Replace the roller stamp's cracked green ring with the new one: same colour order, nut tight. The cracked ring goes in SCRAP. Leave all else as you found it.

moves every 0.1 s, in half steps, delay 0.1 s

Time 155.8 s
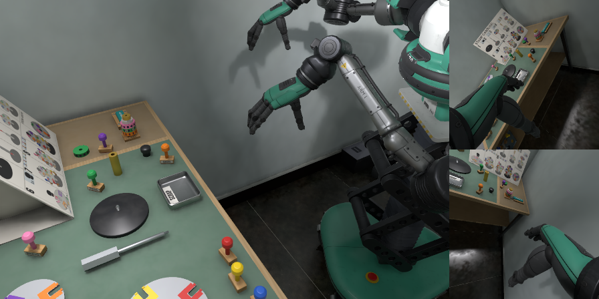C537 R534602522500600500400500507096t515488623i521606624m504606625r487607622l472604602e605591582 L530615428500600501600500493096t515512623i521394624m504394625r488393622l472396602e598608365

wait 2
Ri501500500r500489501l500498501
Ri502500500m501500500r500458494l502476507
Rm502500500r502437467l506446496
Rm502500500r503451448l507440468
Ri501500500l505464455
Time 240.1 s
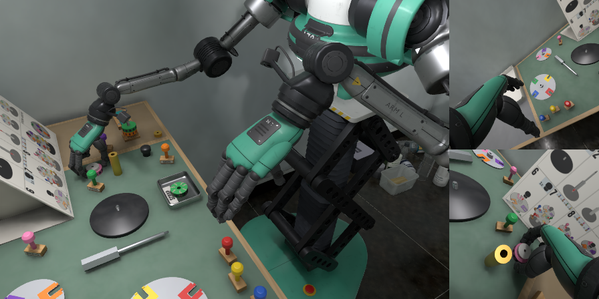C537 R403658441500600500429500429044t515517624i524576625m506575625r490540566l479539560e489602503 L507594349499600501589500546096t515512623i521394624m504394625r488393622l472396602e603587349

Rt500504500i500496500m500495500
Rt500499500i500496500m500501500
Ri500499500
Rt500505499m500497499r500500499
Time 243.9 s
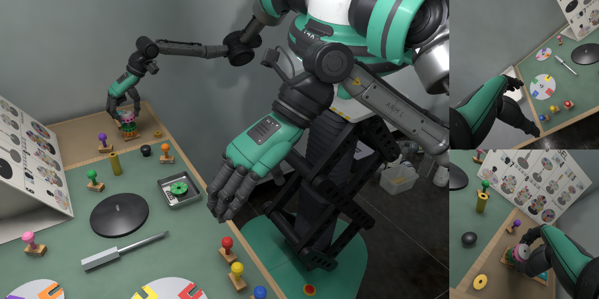C537 R420642485500600500411500454038t515519624i524572625m507573625r490543556l478541551e511610541 L507594349499600501589500546096t515512623i521394624m504394625r488393622l472396602e603587349

R500508500
hold
R498500499
hold
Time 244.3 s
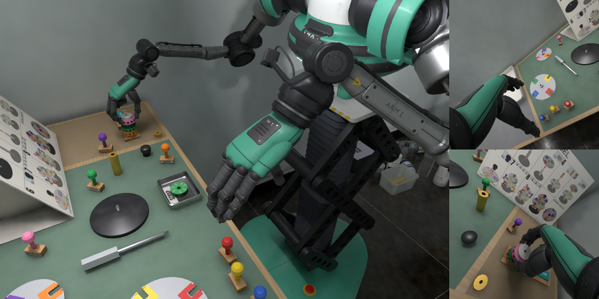C537 R420643485501600500411500454038t516519624i524572625m506572625r490543556l478541551e511610541 L507594349499600501589500546096t515512623i521394624m504394625r488393622l472396602e603587349

R498500499t501510498i499496499m500494498
R500504500t500508499i499497500m500495499
R500508500
R500510500
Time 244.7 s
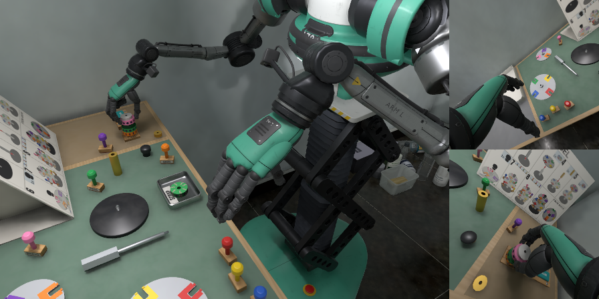C537 R420644485500600500411500454038t516519624i524572625m506572625r490543556l478541551e511610541 L507594349499600501589500546096t515512623i521394624m504394625r488393622l472396602e603587349

R500510500
R500510500
R500510500
R500510500
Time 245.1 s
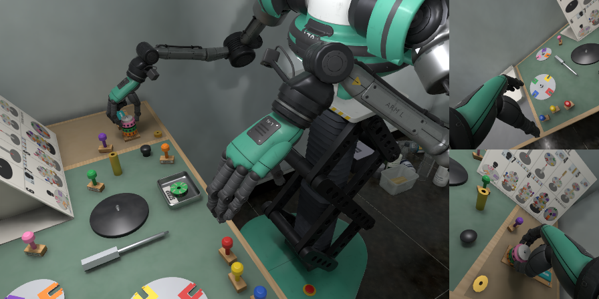C537 R420646485501600500411500454038t516519625i523572625m506572626r490543556l478541551e511610540 L507594349499600501589500546096t515512623i521394624m504394625r488393622l472396602e603587349

R500506500
hold
R502502501
Rt499509498r500500501
hold
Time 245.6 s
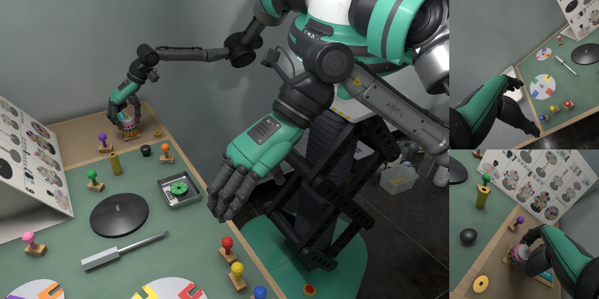C537 R420647485500600500411500454038t516519625i523572625m506572625r490543556l478541551e512611540 L507594349499600501589500546096t515512623i521394624m504394625r488393622l472396602e603587349

Rt499510498i500496499m500494498
Rt500505499i500498499m500497499
Rt501500500i500501500m500500501r500500499
Rt501499500m500501500
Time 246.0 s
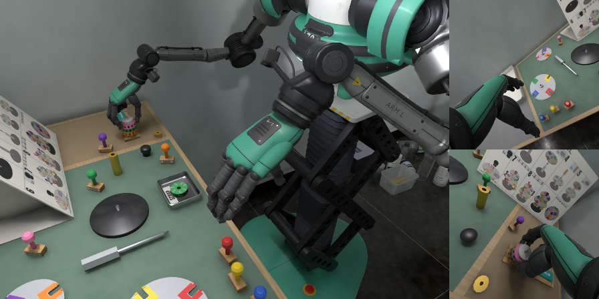C537 R420647485500600500411500454039t515518624i524572625m506573626r490543556l478541551e512611540 L507594349499600501589500546096t515512623i521394624m504394625r488393622l472396602e603587349

Rt501498500i500502500m500502500
Rt500498500i500502500
Rt500497500i500503500m500503500
Ri500505500m500505500r500500503l500500502
Rt499498500r500499504l500499503
Rr500498507l501498506
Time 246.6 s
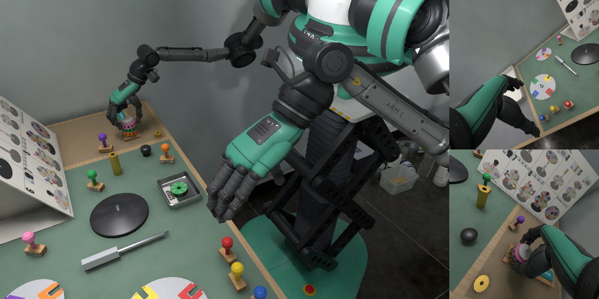C537 R420648485501600500411500454047t516515624i524576625m506577626r490543557l478541551e512611540 L507594349499600501589500546096t515512623i521394624m504394625r488393622l472396602e603587349

Rr500499504
R500490500r500500503l500500503
R500472500r500500502l500500502
R500458500
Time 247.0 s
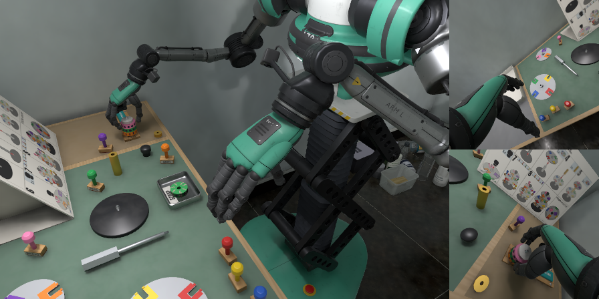C537 R420647485501600500411500454050t515514624i524579625m506580626r490542563l479539557e512611540 L507594349499600501589500546096t515512623i521394624m504394625r488393622l472396602e603587349

R504452501500502500500
R520456501500508500500r500499501l500500501e508502502
R546468500500514500500
R571486499500520500500r500499501
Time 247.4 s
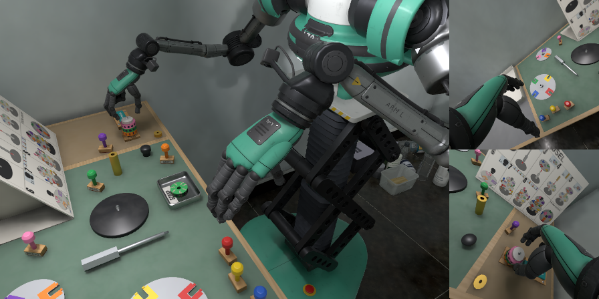C537 R421638485500600500410500456050t515514624i524579625m506580626r490541565l478539559e511610541 L507594349499600501589500546096t515512623i521394624m504394625r488393622l472396602e603587349

R587502499500528500500
R583526500500530500500r500500501
R562550501502526499500
R537562500502520499500
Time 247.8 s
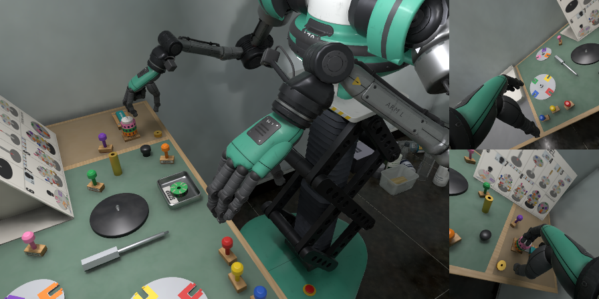C537 R437638485499600499404499473050t515514624i524579625m506580626r490540566l478539559e524614543 L507594349499600501589500546096t515512623i521394624m504394625r488393622l472396602e603587349

R517556498501512498500l501500500
R504540499
R500518500
hold
